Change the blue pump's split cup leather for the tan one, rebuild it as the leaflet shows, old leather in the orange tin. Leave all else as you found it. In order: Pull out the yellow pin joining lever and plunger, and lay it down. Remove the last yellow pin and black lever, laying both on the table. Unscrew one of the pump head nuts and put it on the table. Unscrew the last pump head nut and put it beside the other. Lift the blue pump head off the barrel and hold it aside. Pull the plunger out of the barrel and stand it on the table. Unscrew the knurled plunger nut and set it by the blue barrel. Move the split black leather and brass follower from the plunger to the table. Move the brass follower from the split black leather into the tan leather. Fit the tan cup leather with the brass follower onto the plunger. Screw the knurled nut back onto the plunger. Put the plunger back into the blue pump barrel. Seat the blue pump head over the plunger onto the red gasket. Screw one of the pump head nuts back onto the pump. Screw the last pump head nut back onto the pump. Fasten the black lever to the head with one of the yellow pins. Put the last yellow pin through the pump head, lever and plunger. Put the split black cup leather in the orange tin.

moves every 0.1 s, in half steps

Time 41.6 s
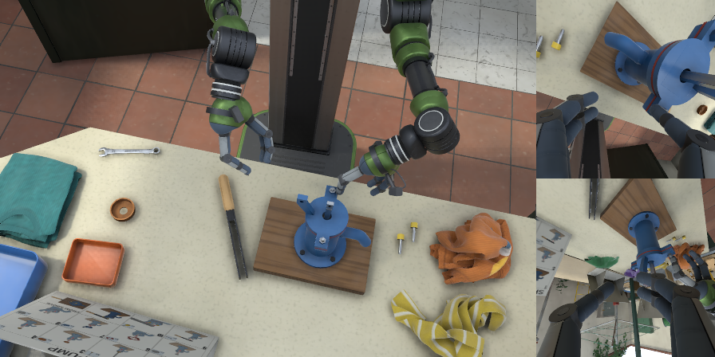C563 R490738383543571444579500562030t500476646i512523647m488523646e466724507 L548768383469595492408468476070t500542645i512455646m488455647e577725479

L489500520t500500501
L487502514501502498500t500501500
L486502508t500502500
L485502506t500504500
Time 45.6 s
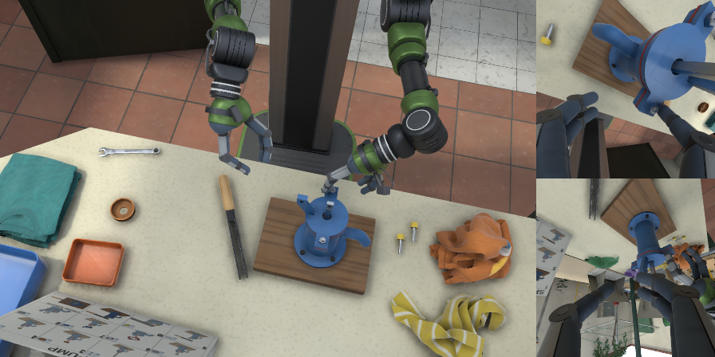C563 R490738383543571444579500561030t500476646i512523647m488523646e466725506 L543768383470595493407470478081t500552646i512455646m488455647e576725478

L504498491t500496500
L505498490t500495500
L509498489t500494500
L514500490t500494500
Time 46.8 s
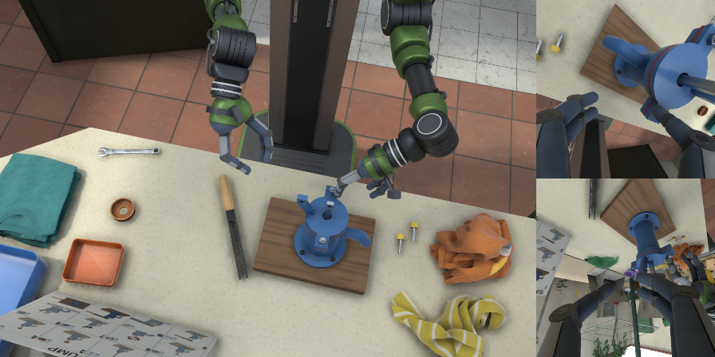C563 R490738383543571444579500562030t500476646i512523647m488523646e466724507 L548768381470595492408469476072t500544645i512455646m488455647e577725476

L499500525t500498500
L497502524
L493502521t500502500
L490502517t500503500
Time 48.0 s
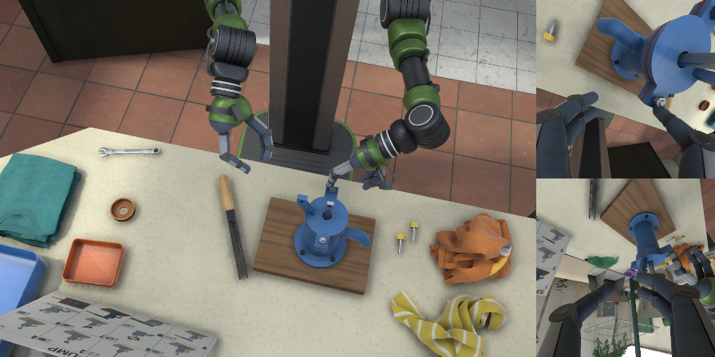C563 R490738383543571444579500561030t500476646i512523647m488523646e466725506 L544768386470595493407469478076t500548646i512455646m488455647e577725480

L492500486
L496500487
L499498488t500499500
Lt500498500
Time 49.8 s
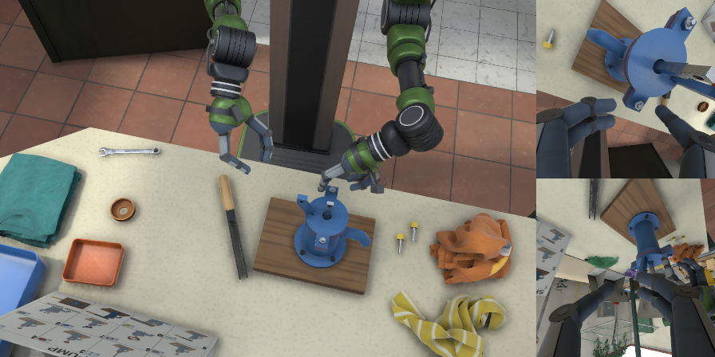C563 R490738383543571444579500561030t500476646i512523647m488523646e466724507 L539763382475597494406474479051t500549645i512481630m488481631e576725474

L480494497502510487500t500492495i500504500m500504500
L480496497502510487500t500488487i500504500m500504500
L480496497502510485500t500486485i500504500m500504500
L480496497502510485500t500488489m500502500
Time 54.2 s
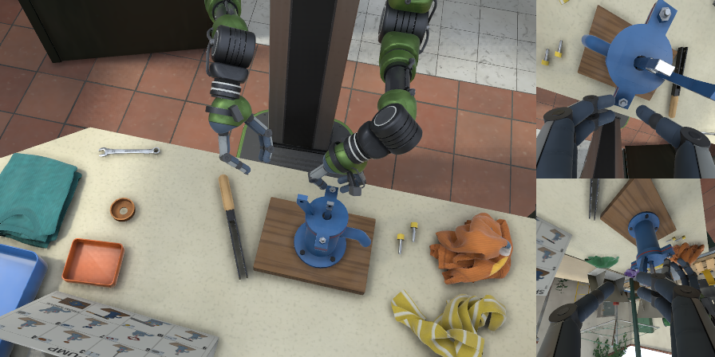C563 R490738383543571444579500562030t500476646i512523647m488523646e466724507 L534761381488599498401488489041t500530643i512473643m488473644e574724467

L514502504498492513500t500524506m500476505
L514502504498492513500i500487502
L514502506498492513500m500494501
L514502506497492511500
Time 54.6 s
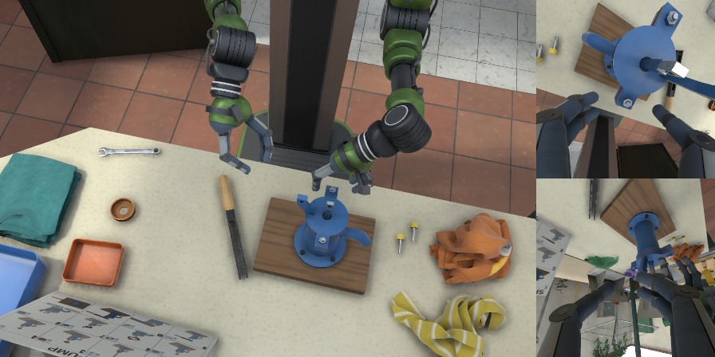C563 R490738383543571444579500562030t500476646i512523647m488523646e466724507 L536761381481598496403481485074t500546646i512455647m488455647e575724470

L514502506499492511500
L514502504499492511500
L512504505499492513500
L512504505498492513500
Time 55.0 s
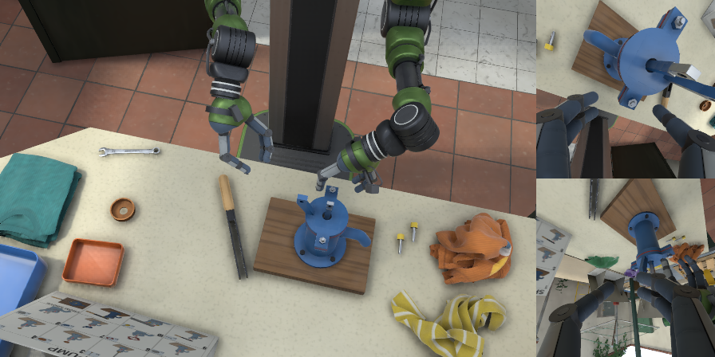C563 R490738383543571444579500562030t500476646i512523647m488523646e466724507 L538762381475597495405475480074t500546646i512455647m488455647e576725473

L512506505497492511500
L512506505497492511500
L510510505
L510516505
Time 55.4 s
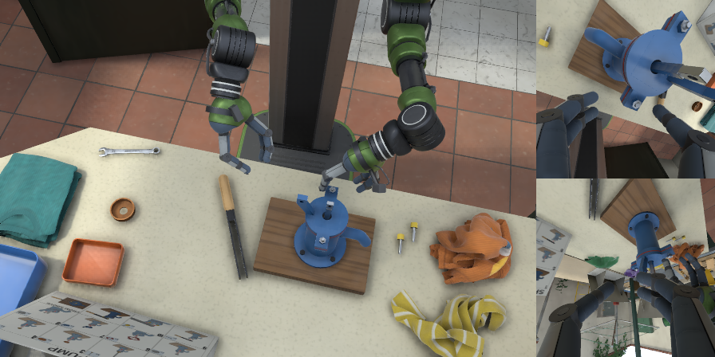C563 R490738383543571444579500562030t500476646i512523647m488523646e466724507 L539763382470595493408469477074t500546646i512455647m488455647e576725476

L507520504
L505522503
L505522503
L503522503
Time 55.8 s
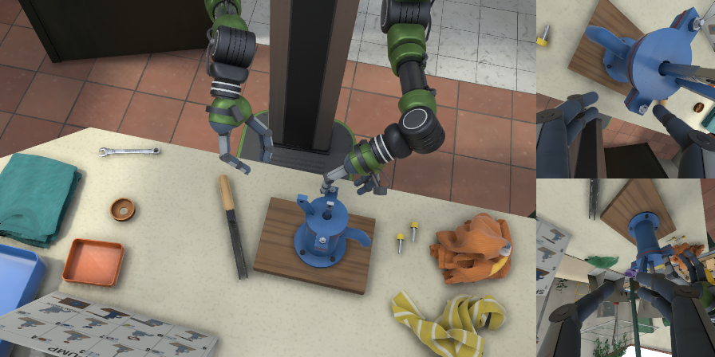C563 R490738383543571444579500562030t500476646i512523647m488523646e466724506 L540766382470595493408469477074t500546646i512455647m488455647e576725476

L503518503
hold
hold
hold
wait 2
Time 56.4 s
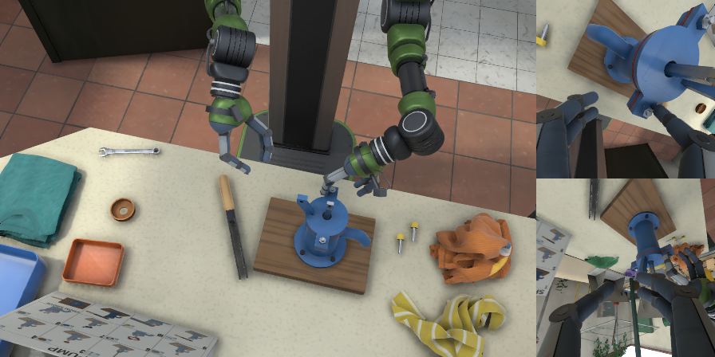C563 R490738383543571444579500562030t500476646i512523647m488523646e466724507 L541768382470595492408469477075t500547646i512455647m488455647e576725477

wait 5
L506498500
L510498499
L513498496
L513498496
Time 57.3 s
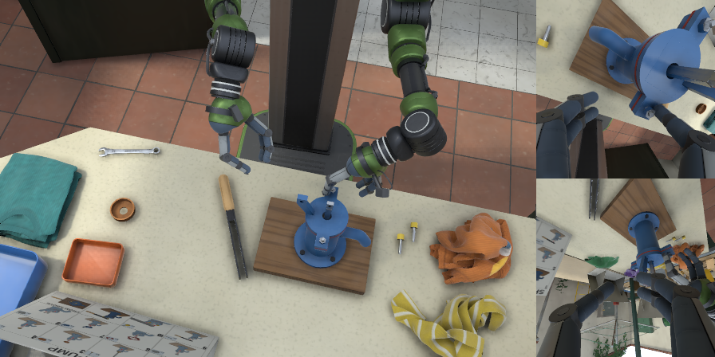C563 R490738383543571444579500561030t500476646i512523647m488523646e466724507 L542768382470595493408469477075t500547646i512455647m488455647e576725476

L515498496
L515498496
L517500495
L518500497t500496500
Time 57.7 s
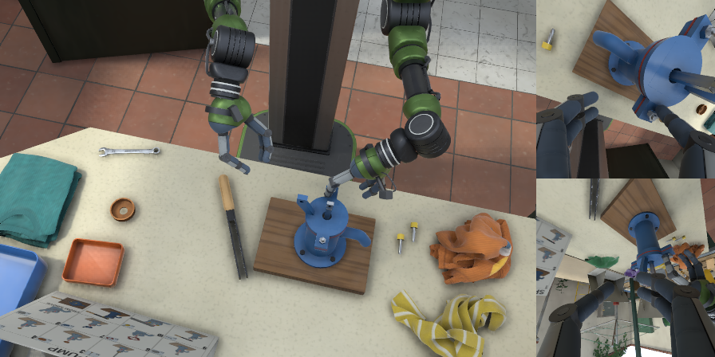C563 R490738383543571444579500561030t500476646i512523647m488523646e466724507 L544768381470595493408469477078t500550646i512455647m488455647e577725475

L519498501t500495500
L518498505t500494500
L515498510
L513500515t500494499
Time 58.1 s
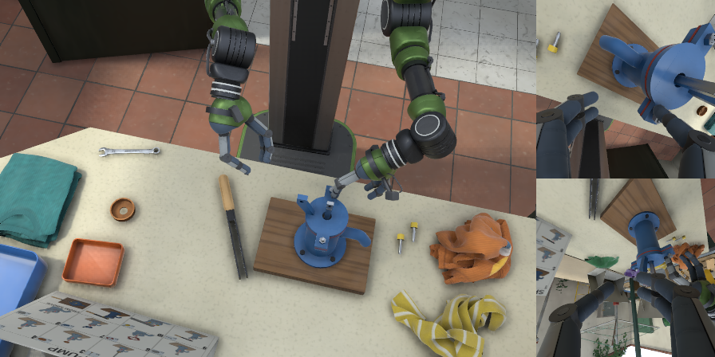C563 R490738383543571444579500562030t500476646i512523647m488523646e466724507 L547768380470595492408469476074t500546645i512455647m488455647e577725475

L509500518
L506500519
L502500520t500501500
L499500519t500503501
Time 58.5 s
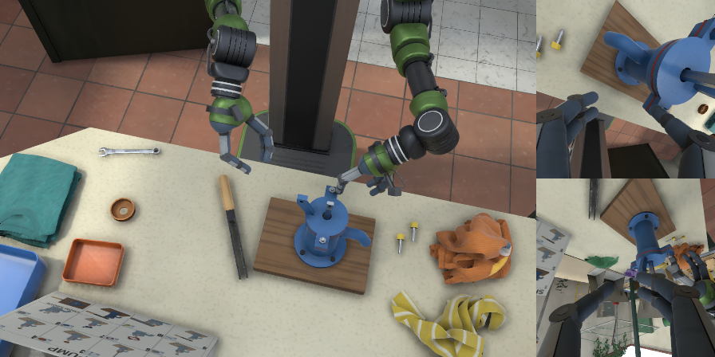C563 R490738383543571444579500562030t500476646i512523647m488523646e466724507 L548768383470595492408469477070t500542645i512455647m488455647e577725477

L497500518
L494500516t500504501
L492500517
L487500514t500505501
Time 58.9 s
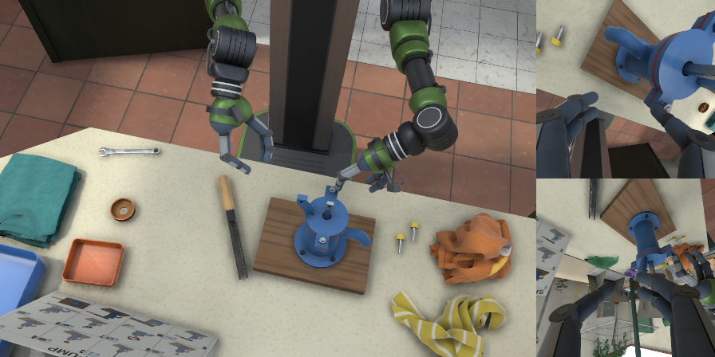C563 R490738383543571444579500562030t500476646i512523647m488523646e466724506 L548768385470595492408469477071t500543645i512455647m488455647e577725479

L485500513t500505500
L482500509t500506500
L481502506t500508500
L481500499
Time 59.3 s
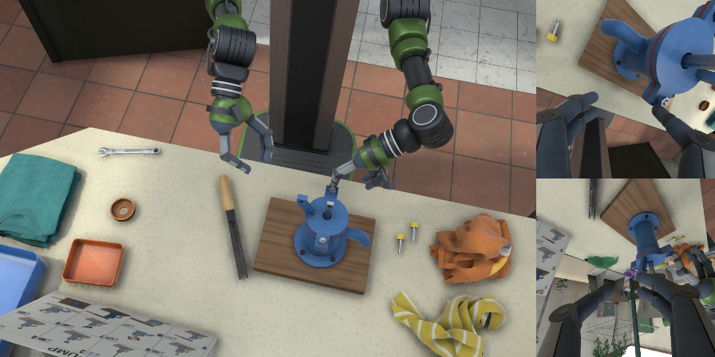C563 R490738383543571444579500561030t500476646i512523647m488523646e466725506 L545768387470595493408469477075t500546646i512455647m488455647e576725481

L483500492t500506500
L485498490
L490498488
L494498487t500499500
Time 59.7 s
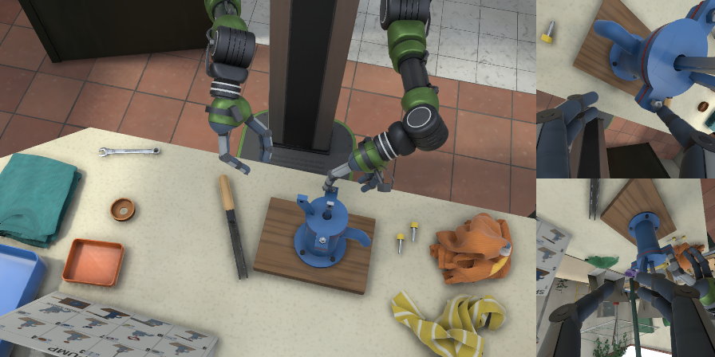C563 R490738383543571444579500561030t500476646i512523647m488523646e466725506 L543768385470595493408469477079t500551646i512455647m488455647e576725479

L497498488
L499498488t500497500
Lt500496500
Lt500496500
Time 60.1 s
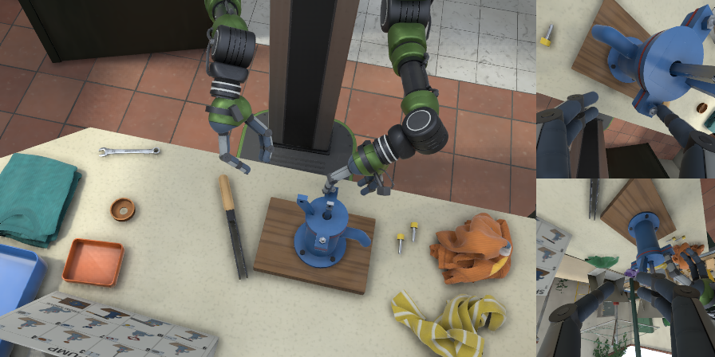C563 R490738383543571444579500561030t500476646i512523647m488523646e466724506 L543768383470595493408469477078t500550645i512455647m488455647e576725477

Lt500495500
hold
Lt500495500
Lt500494500
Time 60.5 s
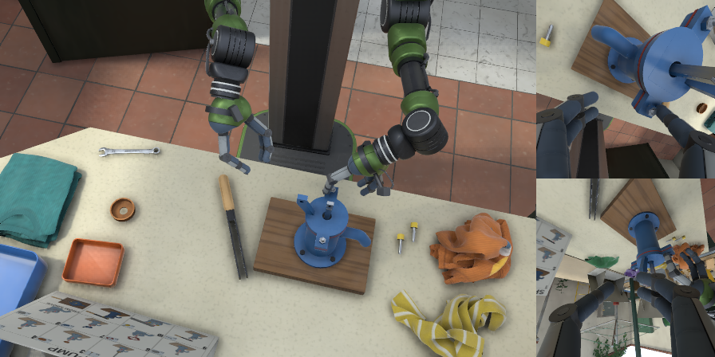C563 R490738383543571444579500561030t500476646i512523647m488523646e466724507 L542768383470595493408469477077t500549645i512455647m488455647e577725477

L501498502t500499500i500506494m500506494
L494494500i500512485m500512485
L489488499t500500501i500512485m500512485
L487476498500498500500t500500501i500510490m500510490
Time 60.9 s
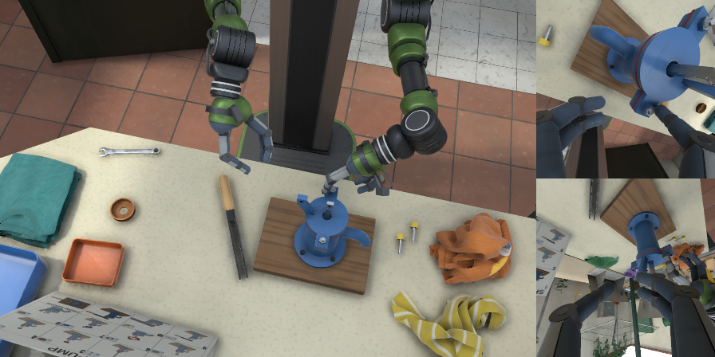C563 R490738383543571444579500562030t500476646i512523647m488523646e466724507 L542767382470595493408469477064t500549646i512468633m488468633e576725477

L487468499501498498500t500501500i500510496m500510496
L487470498502496493500i500510499m500510499
L485480498503496489500t500501499i500513499m500513499
L483488499502496487500t500497499i500501499m500501499
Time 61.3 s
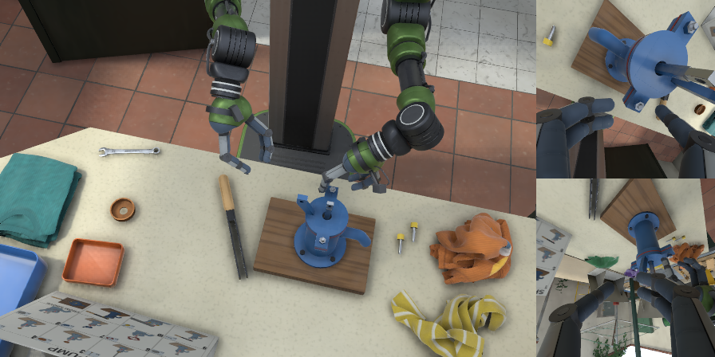C563 R490738383543571444579500562030t500476646i512523647m488523646e466724507 L540763382474596493407473475053t500550645i512480631m488480631e576725476

L482492497502496487500t500499500i500501500m500501500
L482494497502494487500t500492495i500504500m500504500
L480496497504494486500t500487487i500505500m500504500
L480496497504494486500t500486485i500505500m500505500
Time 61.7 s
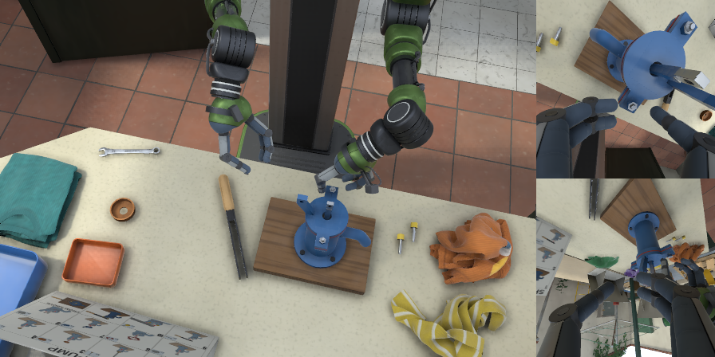C563 R490738383543571444579500561030t500476646i512523647m488523646e466724507 L537763381481598495406481472039t500538637i512483630m488483630e576725474

L480496497504494486500t500488489
L480496497504494486500t500489495
L480498497504496486500t500489498
L485502498503496489500t500487499
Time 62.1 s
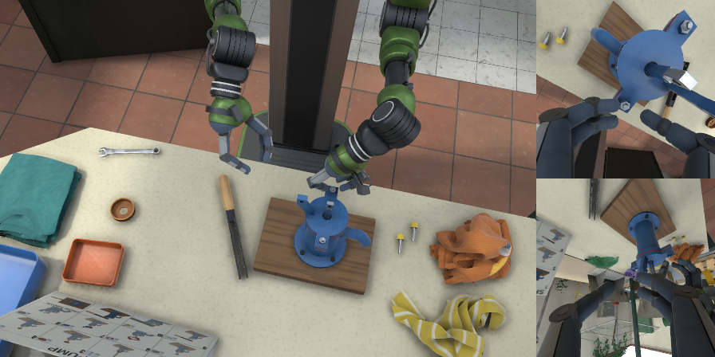C563 R490738383543571444579500561030t500476646i512523647m488523646e466724507 L534762380489599497406488469023t500525630i512485630m488485630e575725471

L487508499502498491500t500498499i500502500m500501500
L494512500t500501500i500500501m500500501
L496518501t500499500i500500499m500501500
L501520502t500494499i500502499m500502499
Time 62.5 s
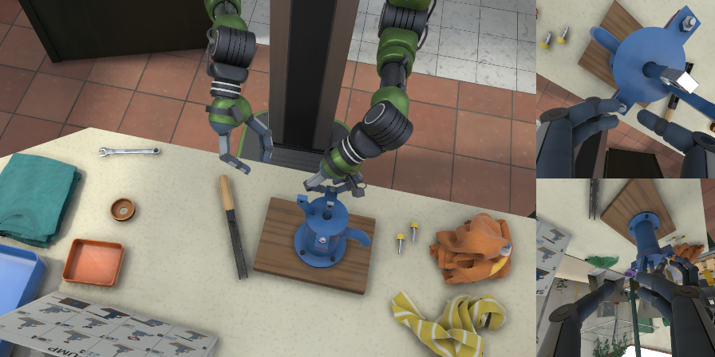C563 R490738383543571444579500561030t500476646i512523647m488523646e466724507 L533765380492600497406491468019t500521629i512485630m488485631e574725470

L501520502t500491497i500504498m500505498
L501514502t500497500i500499500m500499500
Li500498501
Lt500501502
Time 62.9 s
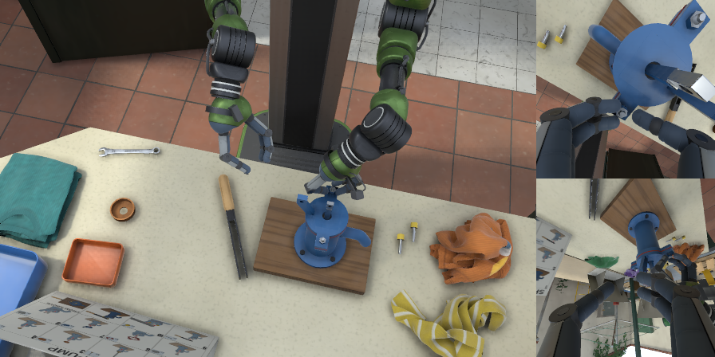C563 R490738383543571444579500561030t500476646i512523647m488523646e466724507 L533767380492600497406491468014t500517629i512486630m488486630e575725471

Lt500496501i500504501m500504501
hold
Lt500495500i500505500m500505500
Lt500495500i500505500m500506500
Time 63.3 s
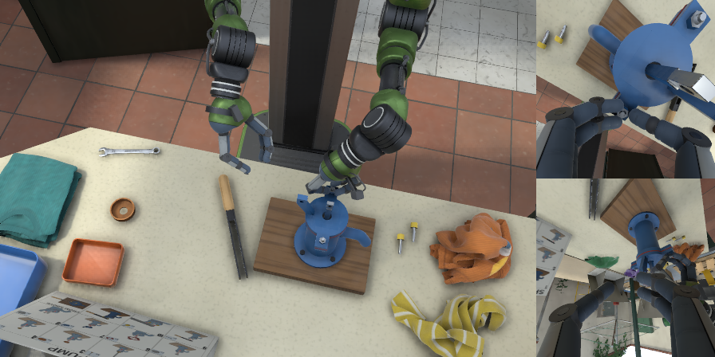C563 R490738383543571444579500562030t500476646i512523647m488523646e466724507 L533767380492600497406491468006t500512629i512489631m488489631e575725471

Lt500495500i500506499m500501499
Lt500495500
Lt500499499i500502498m500502498
L499500502t500497497i500503497m500506498
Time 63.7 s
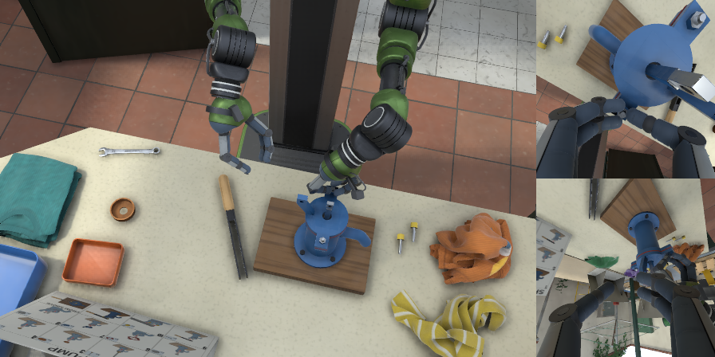C563 R490738383543571444579500562030t500476646i512523647m488523646e466724507 L533767380492600497406491468003t500509630i512490632m488489631e575725471

Lt500494495i500506496m500508496
Lt500493495i500507496m500508496
Lt500495497
L499496502
L499494502
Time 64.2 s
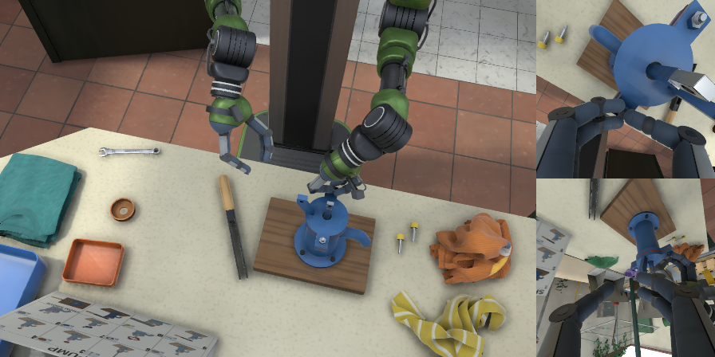C563 R490738383543571444579500562030t500476646i512523647m488523646e466724507 L533767380492600497406491468000t500507627i512490631m488491631e575725471

L499492502i500507496
L499488502
L499480502
L499472502t500497499i500506497m500506497
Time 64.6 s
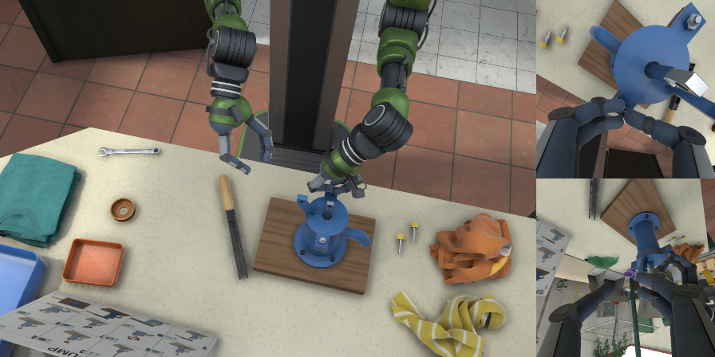C563 R490738383543571444579500561030t500476646i512523647m488523646e466724507 L533765380492600497406491468000t500507627i512491631m488491631e575725471

L499464502
L499466502
L501476502i500505497m500504497
L501486502i500504497m500504498
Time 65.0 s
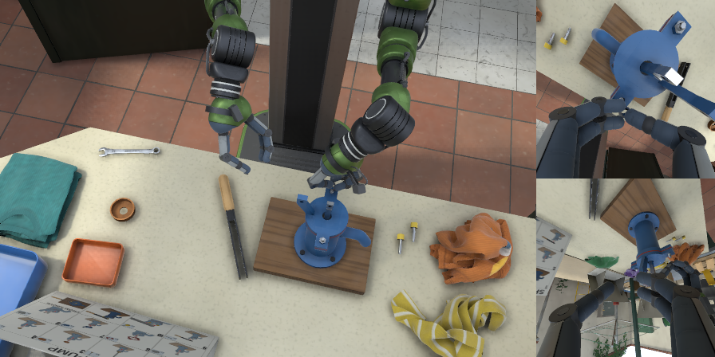C563 R490738383543571444579500561030t500476646i512523647m488523646e466724507 L533760380492600497406491468000t500508628i512491631m488492631e574724470

hold
hold
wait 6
L503500503
L519500515
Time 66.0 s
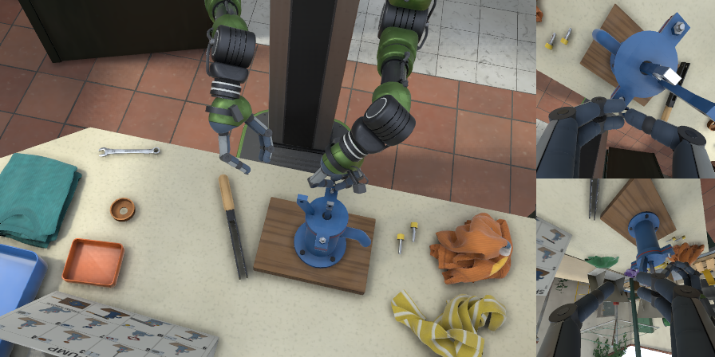C563 R490738383543571444579500562030t500476646i512523647m488523646e466724507 L533760380492600497406491468000t500508628i512491631m488492631e574724470

L541502532500504500500
L572506556500506500500
L596510574500508500500t500495497
L605518582500510500500
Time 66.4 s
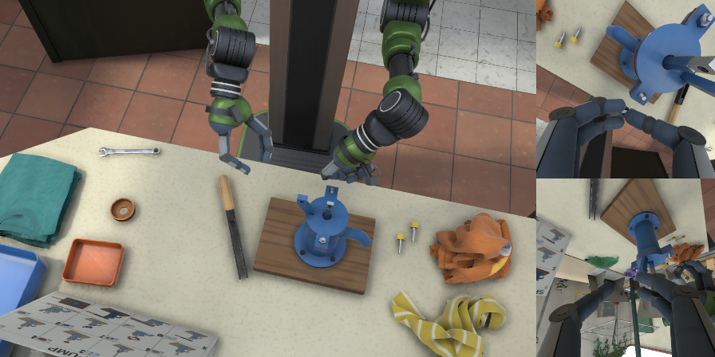C563 R490738383543571444579500562030t500476646i512523647m488523646e466724507 L542761387492600497405491470000t500508628i512491631m488492631e576725477

L602530579500510500500i500505497m500505497
L586550567502508499500t500494496i500506497m500506497
L568572553502506499500
L546598537t500493496
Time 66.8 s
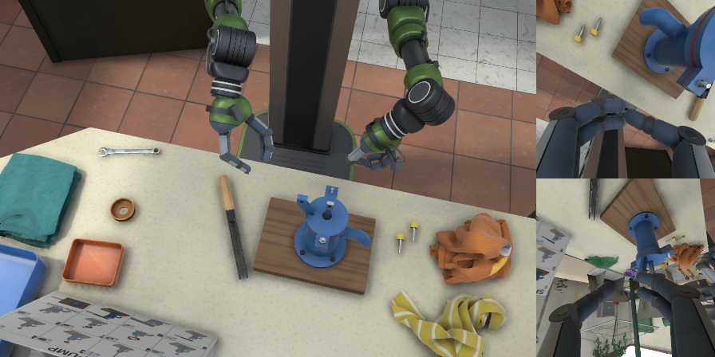C563 R490738383543571444579500562030t500476646i512523647m488523646e466724506 L556768398491600498404491475000t500507628i512491631m488492631e576724489

L528618523t500495497i500505498m500504498
L515636515
L505646509i500505497m500505497
L502652506t500494496i500506496m500506497
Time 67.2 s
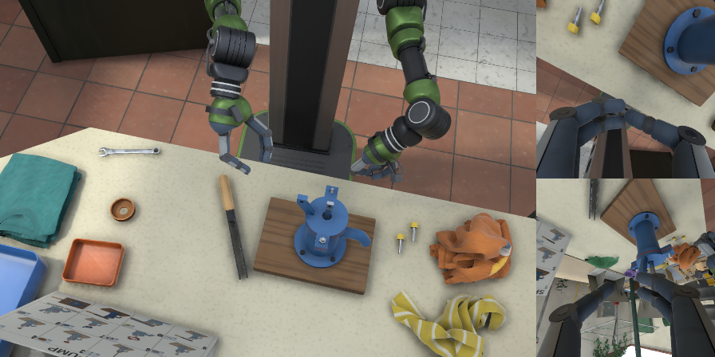C563 R490738383543571444579500561030t500476646i512523647m488523646e466724506 L560788400491600499403491475000t500507628i512491632m488492631e576724491

L499650502t500493495
L499638502
L499618502i500507496
L499586502m500507496
